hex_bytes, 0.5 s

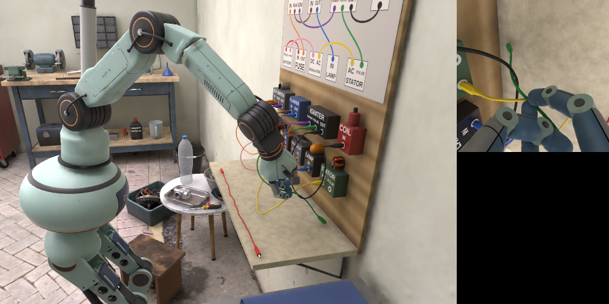R 171 430 786, 40 88 27, -91 35 21, 11, tips 0 28 100, 7 -1 142, -7 -1 142. Base. Camera 547, 0 37 93, 100 -1 0

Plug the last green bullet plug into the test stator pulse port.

7C98406A280680580DED2800809818800800800800800800800800800
